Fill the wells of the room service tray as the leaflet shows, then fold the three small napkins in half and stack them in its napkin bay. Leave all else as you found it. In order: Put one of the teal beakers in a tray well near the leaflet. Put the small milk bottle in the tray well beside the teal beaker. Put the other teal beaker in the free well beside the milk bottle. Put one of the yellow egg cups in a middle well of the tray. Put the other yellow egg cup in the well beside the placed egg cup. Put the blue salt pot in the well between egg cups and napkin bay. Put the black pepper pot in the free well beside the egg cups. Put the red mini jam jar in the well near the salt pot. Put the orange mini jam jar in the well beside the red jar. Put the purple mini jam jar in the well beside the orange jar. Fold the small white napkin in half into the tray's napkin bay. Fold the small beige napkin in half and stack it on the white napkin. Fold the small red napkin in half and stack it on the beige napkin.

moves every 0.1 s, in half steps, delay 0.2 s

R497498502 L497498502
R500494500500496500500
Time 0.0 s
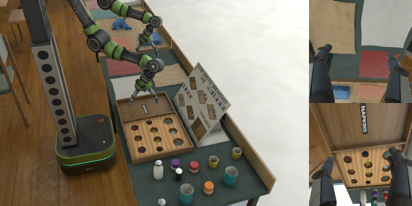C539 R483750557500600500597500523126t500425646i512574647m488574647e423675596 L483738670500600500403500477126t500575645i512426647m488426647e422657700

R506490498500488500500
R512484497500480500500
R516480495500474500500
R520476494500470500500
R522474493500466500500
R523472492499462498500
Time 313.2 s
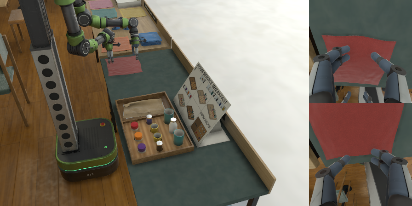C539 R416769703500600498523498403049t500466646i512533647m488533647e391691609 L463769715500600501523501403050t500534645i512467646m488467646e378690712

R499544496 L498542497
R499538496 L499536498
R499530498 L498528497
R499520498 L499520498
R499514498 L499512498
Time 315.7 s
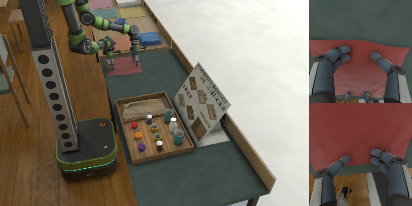C539 R416781703500600499523499403049t500467645i512533647m488533647e392690612 L462781715500600501523501403050t500533646i512467646m488467647e383689713

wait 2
Rt500504500i500495500m500495500 Lt500495500i500505500m500505500
hold
Rt500505500i500495500 L497504499
Rt500500501i500495500m500495500 L497504499t500495500i500505501m500506500
Ri500495500m500495500 Lt500494500
Ri500495500m500495500 Li500505500m500506500
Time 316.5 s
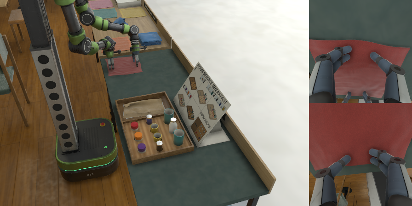C539 R416781703500600499523499403044t500468646i512528647m488530647e392690612 L463781715500600501523501403045t500532646i512472647m488468647e383689713

Ri500495500m500495500 Lt500494500i500506500m500506500
Ri500495500m500495500 L497504499t500494499m500506499
Ri500495500m500495500 Li500506499m500506499
R499504498i500495500m500495500 Lt500494500i500507500m500506500
Ri500495500m500495500 Lt500495500m500505500
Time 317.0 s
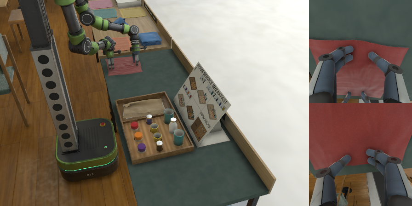C539 R416781703500600499523499403038t500467646i512520647m488523647e392690612 L463781715500600501523501403032t500525645i512475647m488476646e383689713

Ri500495500m500494500 Lt500495500i500501500m500505500
Ri500495500m500494500 Lt500494500m500505500
Ri500495500m500494500 Lt500495500m500505500
Rt500500499i500495500m500496499 Lt500495500m500505500
R499504498i500495500m500498499 Lt500494500m500505500
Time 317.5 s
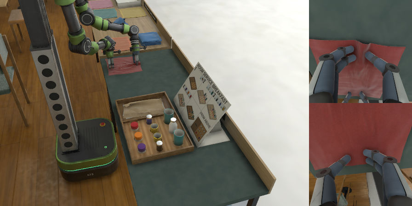C539 R416781703500600499523499403033t500467646i512513647m488519647e392690612 L463781715500600501523501403023t500519646i512475647m488483647e383689713

R499502498i500495500m500499499 Lt500494500m500505500
Ri500495500 Lt500494499m500505500
R499502498t500500501i500495500 Lt500493499m500505500
Ri500494500 Lt500493499m500505500
R498504501t500504499i500496498m500497499 Lm500505500
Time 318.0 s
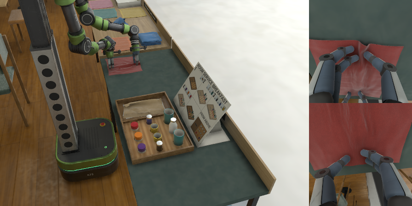C539 R416781702500600498523498403030t500466646i512508647m488518647e392690612 L463781715500600501523501403013t500514646i512477647m488491647e383689713

Rt500515497i500489495m500489497 Lt500494500m500505500
Rt500523493i500483491m500483494 Lt500494500m500506500
Rt500523492i500484492m500483493 L496506501t500494500m500506500
Rt500517494i500487494m500487495 Lt500493499
Ri500489496m500491497 L496506498t500492499m500502499
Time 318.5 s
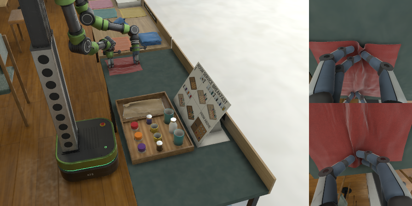C539 R416781703500600498523498403000t500484641i512495641m488504642e392690612 L463781715500600501523501403006t500509647i512477647m488495648e383689713

R499502498t500511497m500495500 Lt500489495i500508498m500510496
R500504500i500488495m500495499 L496506501t500481489i500515495m500517491
R498504501t500513495m500495498 L496504501t500475484i500520493m500524488
Rm500494498 Li500514495
R499504498t500513495 Lt500478487
